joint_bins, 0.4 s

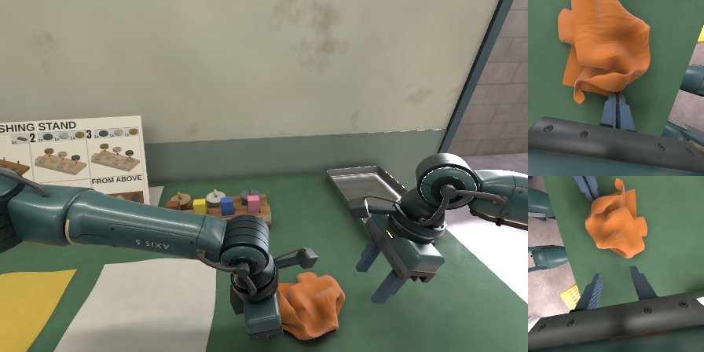R joints 88 69 -87 125 -82 80 -34, 362 -221 97, 0 25 -97, 100 0 0, 50. L joints 92 14 -104 110 -95 67 8, 344 -43 23, 0 -17 -99, -100 -1 0, 4. Torso joints 320. Base. Head -6 31. Camera 119 -9 471, 85 -9 -52, -10 -99 0

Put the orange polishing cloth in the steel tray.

128 128 128 128 128 128 128 116 141 138 139 137 146 142 124 12 128 128 128 128 128 128
